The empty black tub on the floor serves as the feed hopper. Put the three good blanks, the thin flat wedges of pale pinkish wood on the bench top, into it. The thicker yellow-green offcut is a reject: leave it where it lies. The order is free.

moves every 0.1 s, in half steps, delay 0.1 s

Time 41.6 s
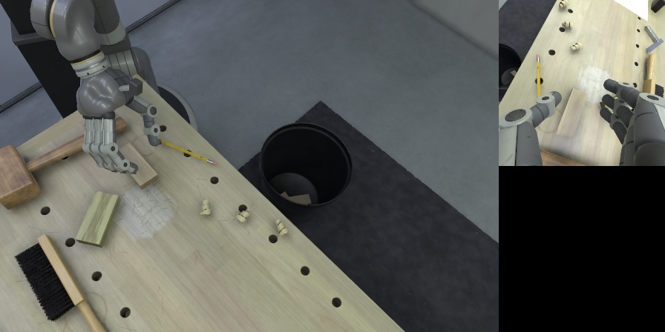C563 R457681346536580452448474419075t500450676i530547678m500548678r470548678e410660469

R513546478500502500500t500510500i500495501m500489500r500489500
R514562476500504500500t500505500i500495500
R509562486t500505500i500495500m500495500r500495500
R503550495t500501500i500499500
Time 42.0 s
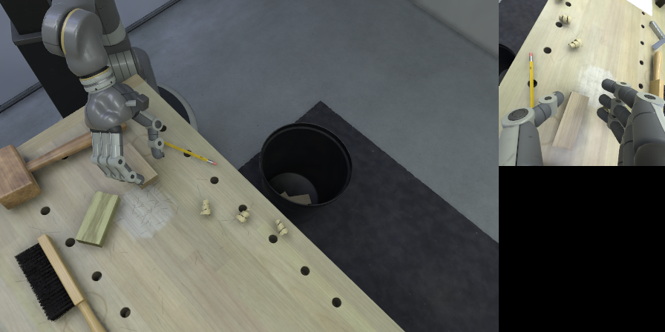C563 R460689342535580451447474419061t500456676i530543678m500540678r470540678e410660468

R500534498t500506499i500497499m500498499r500498499
R500516500t500504500i500497500r500499500
Rt500504499m500497499r500497499
Rt500508499i500495500m500495500r500495500
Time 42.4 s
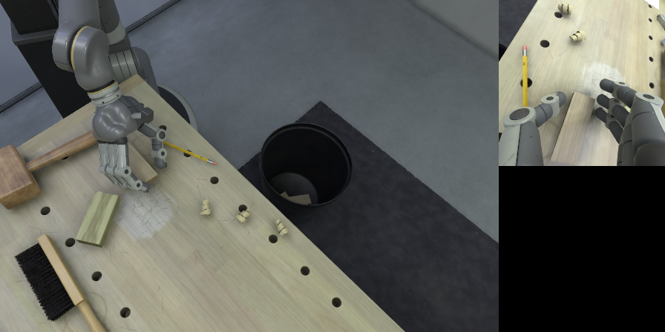C563 R460696342536579451446475420055t500460675i530539678m500537678r470538678e410659469

Rt500510498i500495499m500495499r500494499
Rt500502501i500496500m500498501r500497501
Rt500507501i500490500m500491500r500491500
Rt500500501i500500501m500500501r500499500
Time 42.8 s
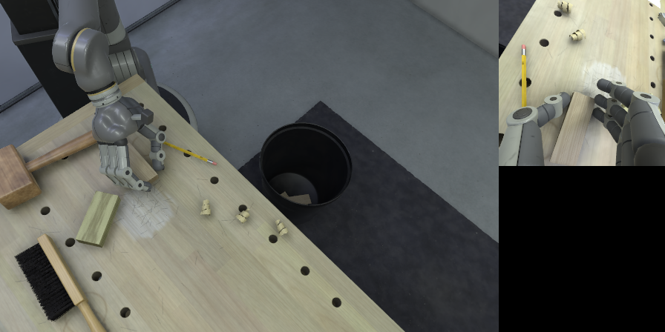C563 R460697341536580451446475420043t500467674i530534678m500533677r470533678e410660469

Rt500508499i500496499m500495499r500496499
R500504500t500516495i500494498m500492498r500492498
Rt500521493i500490497m500488497r500490497
R500502500t500518494r500490497
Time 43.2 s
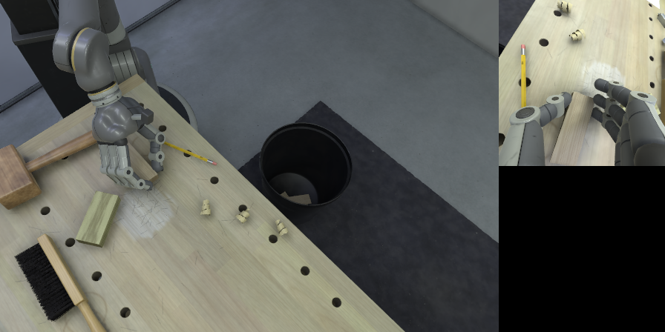C563 R460697341535580451446474420037t500471675i530529677m500531678r470529678e410660469

R498490498t500518495i500493499m500487497r500486497
R498472498m500486497
R500450500t500511497i500500501m500490498r500487497
R500436502t500509498i500502501m500491498
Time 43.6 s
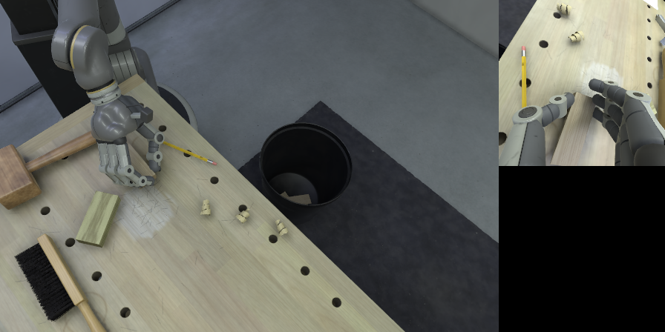C563 R460694341535580451446474420031t500475674i530520675m500529678r470531678e410660468

R500442500t500510497
R500456500t500512496i500501500m500490497r500486496
R500476500t500515495i500497499m500488497r500484496
R500490500i500498499m500489497r500485496
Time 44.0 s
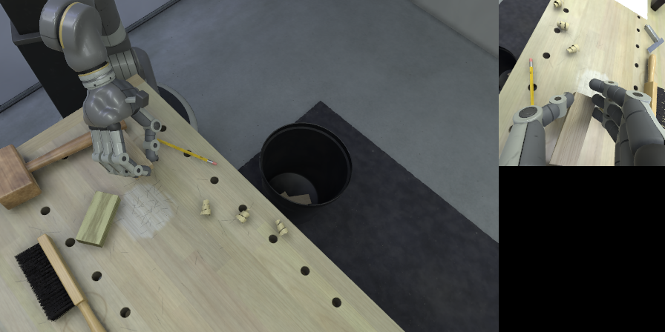C563 R460682341535580451446474420032t500474675i530521676m500529678r470530678e411660465

Rt500514495
hold
R505500503
R527498514t500513496i500501501m500490498r500486497
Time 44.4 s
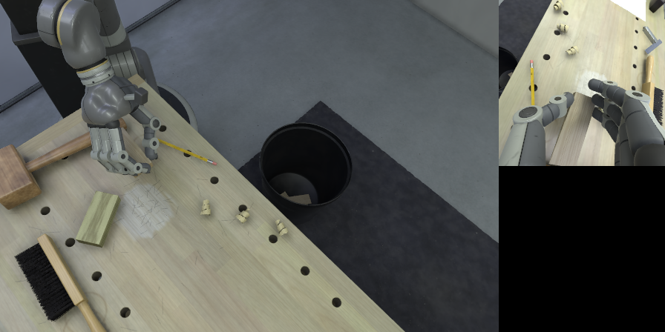C563 R460681341535580451446474420031t500474675i530519675m500528678r470530678e411660465

R555494529
R582496543498498502500
R601500554498494500500t500512496m500491497
R610506560498490500500r500487497
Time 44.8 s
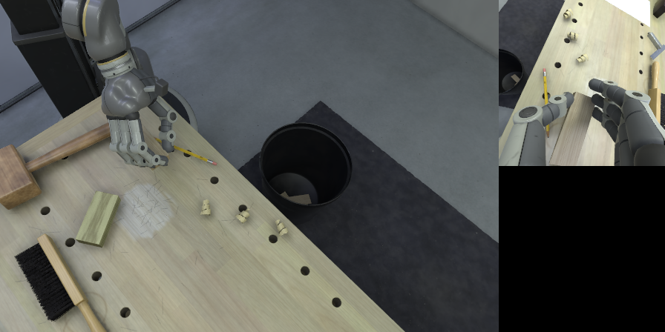C563 R471680347535579451447473420031t500474675i530520676m500528679r470530678e411660467

R610512560498488500500t500511497m500492498e510500510
R610520560498486498500i500501500
R608526557498486498500r500488497
R608532557498484498500t500511497m500493498
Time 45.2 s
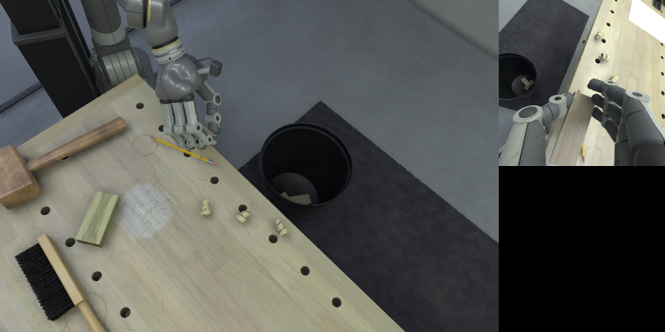C563 R495683361540579453454473416031t500473675i530520676m500528679r470529678e412660470

R606540557498482498500
R603550554498482498500t500510497
R601558554498484498500r500489497
R597564553500484498500
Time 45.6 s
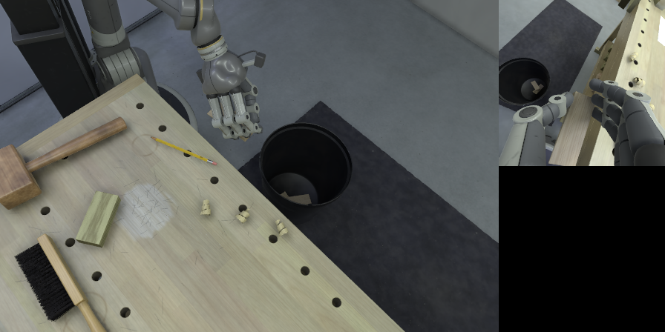C563 R519692374546577457464472411031t500473675i530521676m500527679r470529678e415660468

R593568550498482498500i500501500
R588576545498482498500
R584582544500484498500
R579590540500484498500
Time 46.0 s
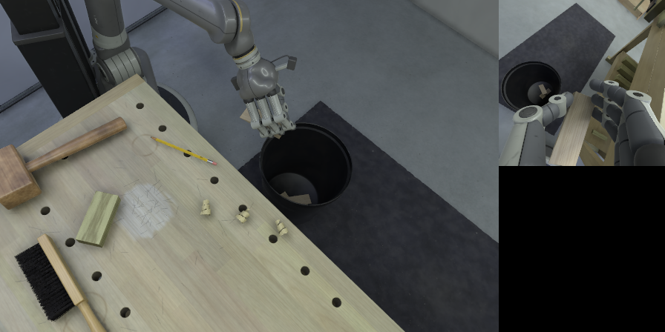C563 R540707386552577463476471407031t500473675i530522676m500527679r470529678e420660464

R575594540500482500500
R570598536500484500500
R566604533500484500500e543514456
R563608531502484502500
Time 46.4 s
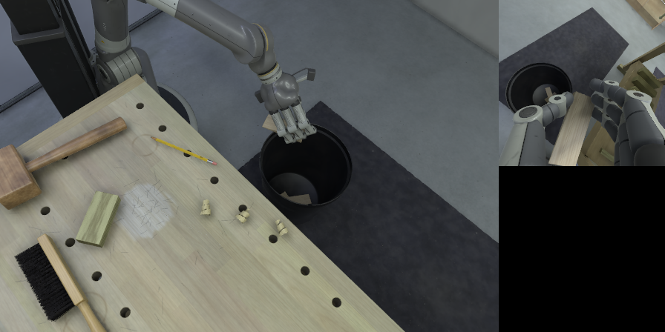C563 R557728396556577470487472405031t500473675i530522676m500527679r470529678e429662457

R556608525503484503500
R553614526503482507500
R548616523504484509500
R547618521505488513500
